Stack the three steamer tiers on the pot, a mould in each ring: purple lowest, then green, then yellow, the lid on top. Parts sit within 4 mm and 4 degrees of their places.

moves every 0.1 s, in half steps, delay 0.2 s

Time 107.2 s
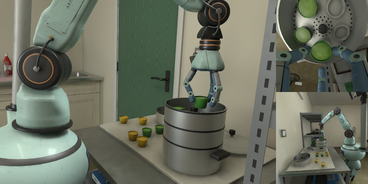C510 R553529408499600500597501475054t500466647i526516648m464520647e478425409

hold
hold
R500500500
R500504500
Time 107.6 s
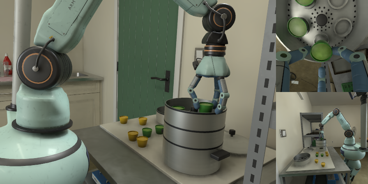C510 R554532406500600500597500478054t500466647i526516648m464520647e479426408

R500518500
R500534500
R500538500
R499534498
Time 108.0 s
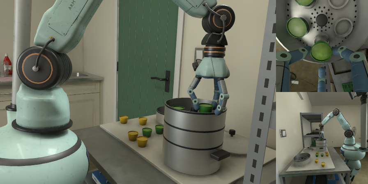C510 R554535406500600500597500478054t500466647i526516648m464520647e481427408

R499526498
R500518500
hold
R500502500
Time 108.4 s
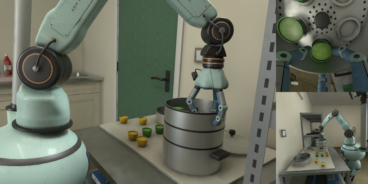C510 R554541406500600500597500478054t500466647i526516648m464520647e483429408

hold
hold
R500500500t500500499i499499500
R500498500t500499500i499500500
R500496500t500498500i502501500m498501500
